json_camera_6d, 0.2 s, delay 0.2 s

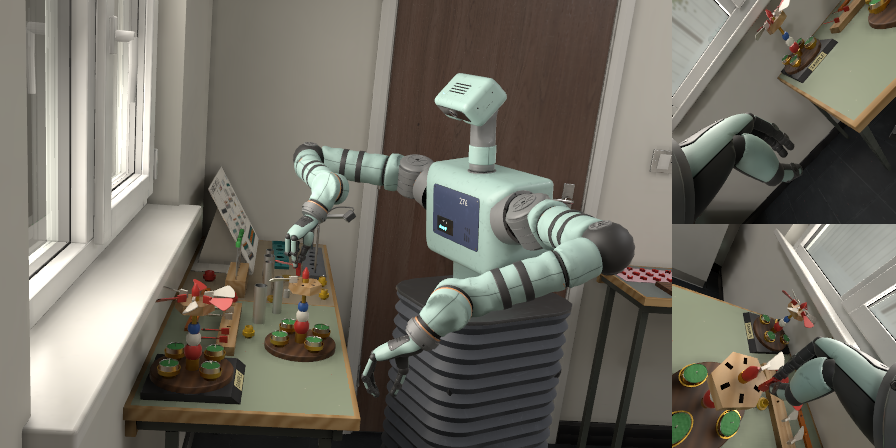R -94 93 1659, -12 97 20, -70 6 -72, 0, tips 13 31 104, 16 43 105, 5 38 53. L 88 299 1261, -9 97 23, 100 8 5, 19, tips 13 -24 105, 20 -55 105, 5 -55 105. Base. Camera 689, 9 -97 -23
{"right": {"position": [-0.094, 0.093, 1.659], "rotation": [0.707, 0.228, -0.670, -0.696, 0.057, -0.715], "gripper": 0.000, "thumb": [0.013, 0.031, 0.104], "index": [0.016, 0.043, 0.105], "middle": [0.005, 0.038, 0.053]}, "left": {"position": [0.088, 0.299, 1.261], "rotation": [-0.027, -0.232, 0.972, 0.995, 0.082, 0.047], "gripper": 0.019, "thumb": [0.013, -0.024, 0.105], "index": [0.020, -0.055, 0.105], "middle": [0.005, -0.055, 0.105]}, "base": [0.000, 0.000, 0.000]}

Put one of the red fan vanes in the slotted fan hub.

{"right": {"position": [-0.092, 0.095, 1.660], "rotation": [0.706, 0.223, -0.672, -0.698, 0.061, -0.713], "gripper": 0.000, "thumb": [0.016, 0.042, 0.100], "index": [0.016, 0.032, 0.101], "middle": [0.005, 0.038, 0.052]}, "left": {"position": [0.088, 0.299, 1.262], "rotation": [-0.025, -0.232, 0.972, 0.996, 0.083, 0.045], "gripper": 0.019, "thumb": [0.013, -0.024, 0.105], "index": [0.020, -0.055, 0.106], "middle": [0.005, -0.055, 0.105]}, "base": [0.000, 0.000, 0.000]}
